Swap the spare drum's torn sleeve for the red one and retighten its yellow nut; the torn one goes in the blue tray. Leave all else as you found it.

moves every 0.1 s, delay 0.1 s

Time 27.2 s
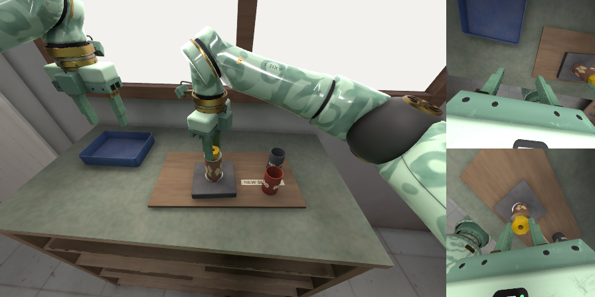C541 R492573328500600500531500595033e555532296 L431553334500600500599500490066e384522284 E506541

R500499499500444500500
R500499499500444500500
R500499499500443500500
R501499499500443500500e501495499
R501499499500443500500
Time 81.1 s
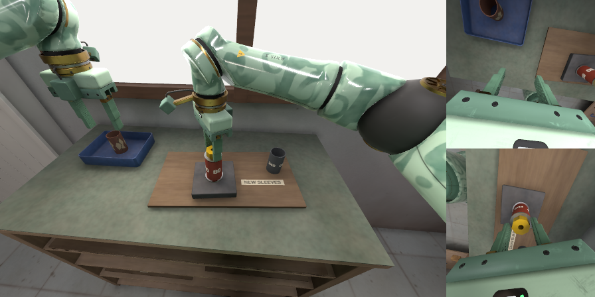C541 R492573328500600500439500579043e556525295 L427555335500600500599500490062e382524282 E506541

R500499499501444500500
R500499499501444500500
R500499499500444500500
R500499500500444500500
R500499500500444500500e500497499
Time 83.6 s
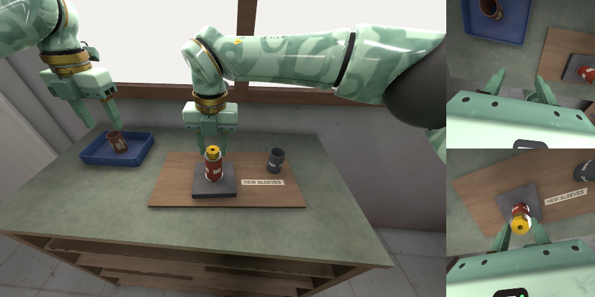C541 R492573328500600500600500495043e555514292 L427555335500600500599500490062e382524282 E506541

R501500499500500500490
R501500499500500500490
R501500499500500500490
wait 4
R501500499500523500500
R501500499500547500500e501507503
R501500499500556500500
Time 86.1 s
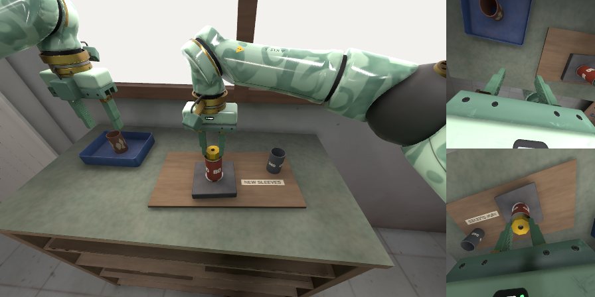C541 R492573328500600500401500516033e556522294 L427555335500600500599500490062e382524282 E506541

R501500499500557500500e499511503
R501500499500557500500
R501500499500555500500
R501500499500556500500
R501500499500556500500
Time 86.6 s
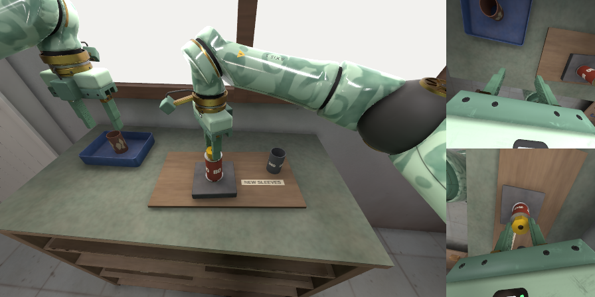C541 R492573328500600500465500594033e556527295 L427555335500600500599500490062e382525282 E506541

R501500499500557500500
R501500499500557500500
R501500499500553500500
R501500499500536500500
R501500499500517500510
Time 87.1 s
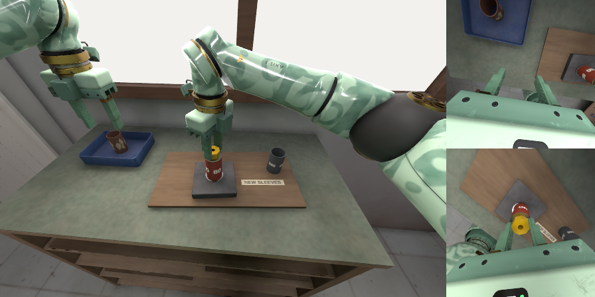C541 R492573328500600500562500578033e555531296 L427555335500600500599500490062e382525282 E506541

R501500499500506500500
hold
hold
R500499499500496500500
R500499499500476500500
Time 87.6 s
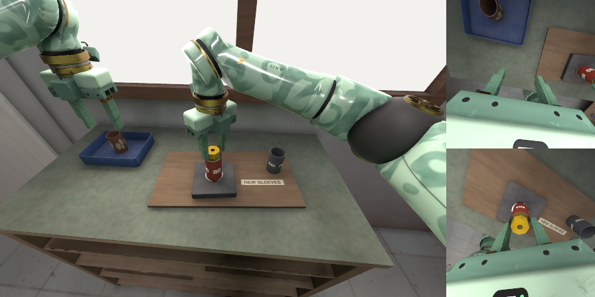C541 R492573328500600500574500568043e555532296 L427555335500600500599500490062e382525282 E506541

R500499500500455500500e501495499
R500499500500446500500
R500500500500444500500
R500499499501444500500
R500499499501444500500
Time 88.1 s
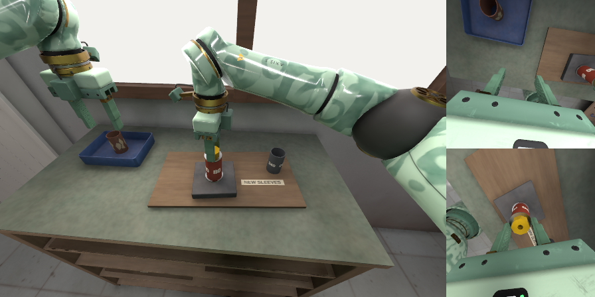C541 R492573329500600500497500600043e556528295 L427555335500600500599500490062e382524282 E506541

R500499499500444500500
R500499500500444500500
R500499499500444500500
R500499499500444500500
R500499499500444500500
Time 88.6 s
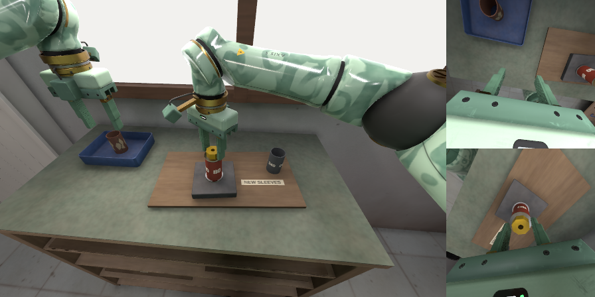C541 R492573328500600500417500556043e556524295 L427555335500600500599500490062e382524282 E506541

R500499500501444500500
R500499499500444500500
R500499499500444500500e501498499
R500499500500444500500
R500500500500444500500
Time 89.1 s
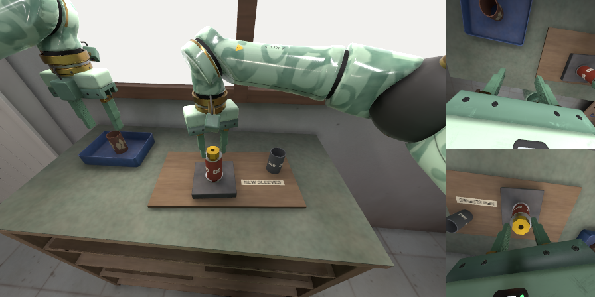C541 R492573328500600500410500456043e556521294 L427555335500600500599500490062e382525282 E506541

R500500499500444500500
R500499499500443500500
R500499500500443500500
R500499500500444500500
R500499499500444500500
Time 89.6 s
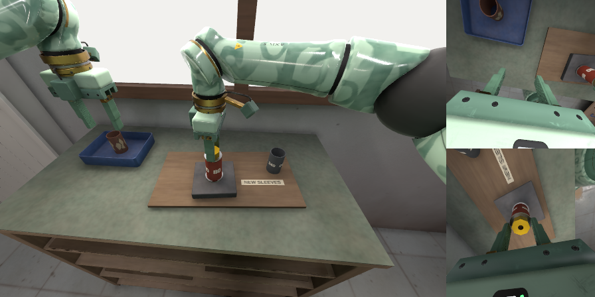C541 R492573328500600500493500400043e555518293 L427555335500600500599500490062e382525282 E506541

R500499499500444500500
R500499499500444500500
R501500500500445500500
R501500500500445500500
R500499499500447500500
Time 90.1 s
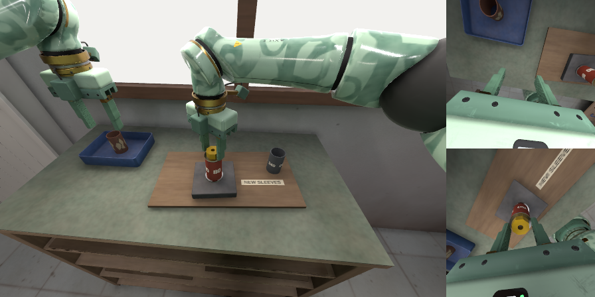C541 R492573328500600500588500453043e555515292 L427555335500600500599500490062e382525282 E506541

R500499499500464500500
R500499499500482500500
hold
R500499500500499500500
hold
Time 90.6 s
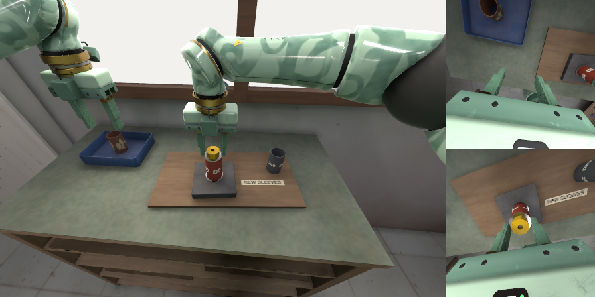C541 R492573328500600500600500496043e555514292 L427555335500600500599500490062e382525282 E506541

R500500499500500500460
R500500499500500500460
R501500499500500500467
hold
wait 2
R500500499500522500500
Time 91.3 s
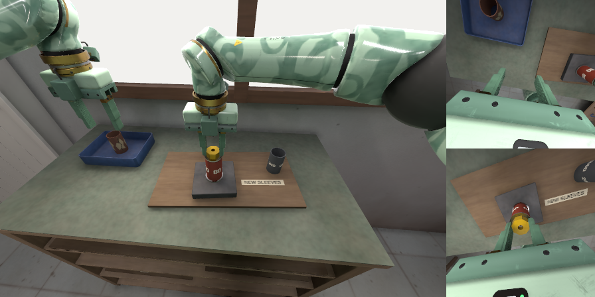C541 R492573328500600500600500496033e555515292 L427555335500600500599500490062e382525282 E506541

R500500499500544500500
R501500499500552500500e501507503
R501500499500552500500
R501500499500552500500
R500500499500552500500
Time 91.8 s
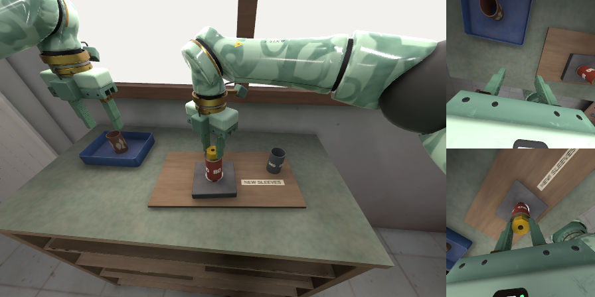C541 R492573328500600500567500426033e555517293 L427555335500600500599500490062e382524282 E506541

R500500499500553500500
R500500499500552500500
R500500499500552500500
R500500499500552500500
R500500499500552500500
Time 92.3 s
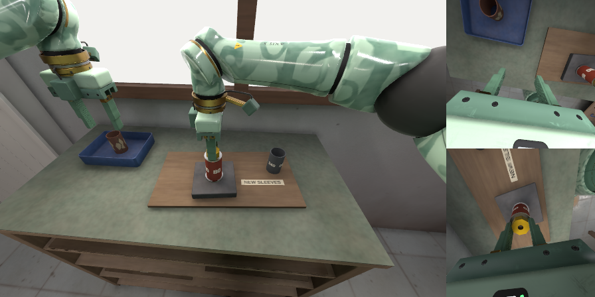C541 R492573328500600500486500401033e555518293 L427555335500600500599500490062e382525282 E506541

R500500500500552500500
R500500500500552500500
R500500500500552500500e501508502
R501500500500552500500
R501500500501553500500
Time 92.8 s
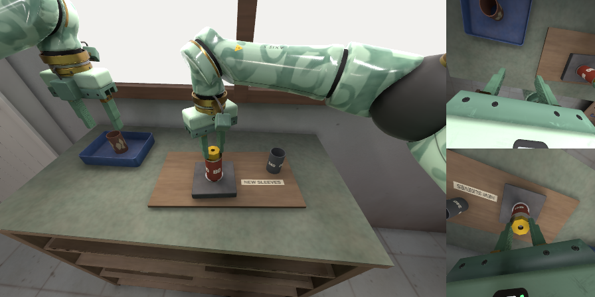C541 R492573328500600500410500455033e555520294 L427555335500600500599500490062e382525282 E506541

R501500500501552500500
R500500500500552500500
R501500500500553500500
R501500500501553500500
R501500500501552500500
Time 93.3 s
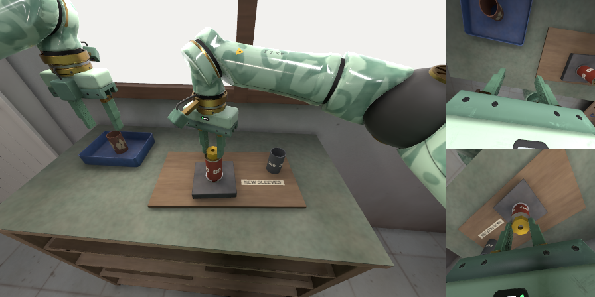C541 R492573328500600500413500550033e556524295 L427555335500600500599500490062e382525282 E506541

R501500500500552500500e500511502
R501500500500552500500
R501500499500552500500
R501500499500553500500
R501500499500552500500
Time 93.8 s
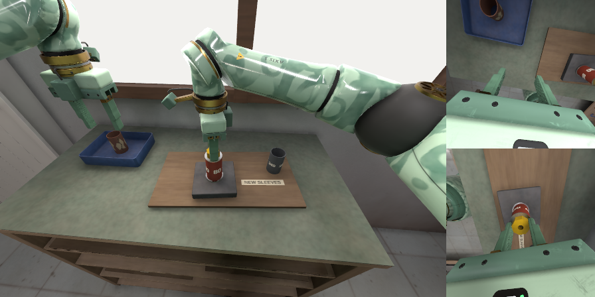C541 R492574328500600500501500600033e556529296 L427556335500600500599500490062e382525282 E506541

R501500499500552500500
R501500499500548500500
R501500499500534500500
R501500499500517500510
hold
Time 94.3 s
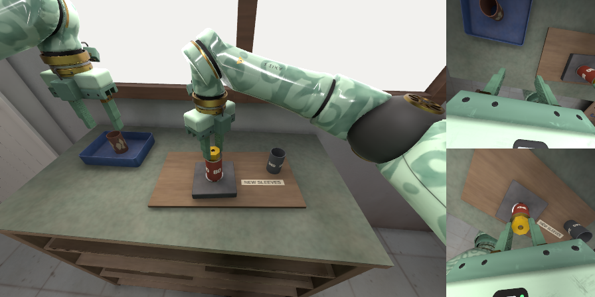C541 R492574329500600500572500569033e555532296 L427556335500600500599500490062e382525282 E506541

R501500499500501500500
hold
R500499499500496500500
R500499499500476500500
R500499500501456500500
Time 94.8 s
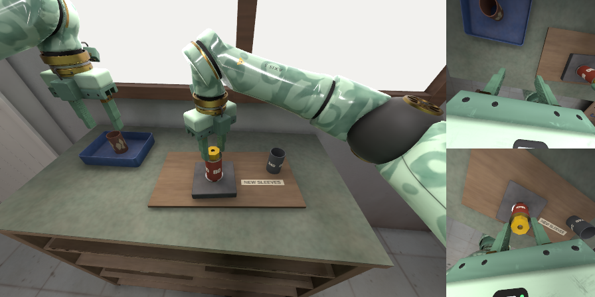C541 R492574328500600500572500569043e555532296 L427556335500600500599500490062e382525282 E506541

R500499500500446500500
R500500499500444500500
R500499499500444500500e501494499
R500499499500443500500
R500499499500444500500
